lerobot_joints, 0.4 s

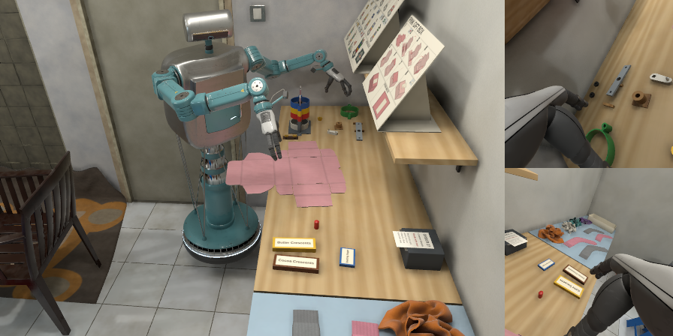R joints 96 17 -74 69 44 -90 96, 682 -133 294, 22 21 -95, 72 -70 2, 96, tips 15 -17 120, 21 110 123, 4 111 122. L joints -37 45 72 98 72 -71 -22, 247 684 151, 3 7 -100, -96 -27 -5, 96, tips 15 18 119, 21 -108 123, 4 -112 122. Torso joints 306. Base. Camera 1614 -954 988, -68 51 -53, 62 78 -5
{"right_j1.pos": 96.4, "right_j2.pos": 17.4, "right_j3.pos": -74.4, "right_j4.pos": 69.5, "right_j5.pos": 44.4, "right_j6.pos": -90.2, "right_j7.pos": 95.9, "right_grip.pos": 100, "right_thumb_x.pos": 15.4, "right_thumb_y.pos": -17.1, "right_thumb_z.pos": 120.5, "right_index_x.pos": 20.8, "right_index_y.pos": 109.6, "right_index_z.pos": 122.7, "right_middle_x.pos": 4.4, "right_middle_y.pos": 111.0, "right_middle_z.pos": 122.4, "left_j1.pos": -37.0, "left_j2.pos": 45.4, "left_j3.pos": 72.1, "left_j4.pos": 97.5, "left_j5.pos": 72.1, "left_j6.pos": -70.9, "left_j7.pos": -22.5, "left_grip.pos": 100, "left_thumb_x.pos": 15.1, "left_thumb_y.pos": 17.9, "left_thumb_z.pos": 119.5, "left_index_x.pos": 21.0, "left_index_y.pos": -107.9, "left_index_z.pos": 123.3, "left_middle_x.pos": 3.6, "left_middle_y.pos": -112.4, "left_middle_z.pos": 122.0, "t1.pos": 306.1, "forward.pos": 0.0, "left.pos": 0.0, "turn_left.pos": 0.0}

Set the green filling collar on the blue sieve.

{"right_j1.pos": 96.4, "right_j2.pos": 17.4, "right_j3.pos": -74.3, "right_j4.pos": 69.4, "right_j5.pos": 44.4, "right_j6.pos": -90.2, "right_j7.pos": 95.9, "right_grip.pos": 100, "right_thumb_x.pos": 15.4, "right_thumb_y.pos": -17.3, "right_thumb_z.pos": 120.4, "right_index_x.pos": 21.1, "right_index_y.pos": 110.6, "right_index_z.pos": 121.0, "right_middle_x.pos": 4.4, "right_middle_y.pos": 111.0, "right_middle_z.pos": 122.4, "left_j1.pos": -28.8, "left_j2.pos": 51.3, "left_j3.pos": 60.6, "left_j4.pos": 80.1, "left_j5.pos": 62.2, "left_j6.pos": -61.2, "left_j7.pos": -10.6, "left_grip.pos": 100, "left_thumb_x.pos": 15.0, "left_thumb_y.pos": 18.1, "left_thumb_z.pos": 119.4, "left_index_x.pos": 21.2, "left_index_y.pos": -112.0, "left_index_z.pos": 120.8, "left_middle_x.pos": 3.6, "left_middle_y.pos": -112.5, "left_middle_z.pos": 122.0, "t1.pos": 306.1, "forward.pos": 0.0, "left.pos": 0.0, "turn_left.pos": 0.0}
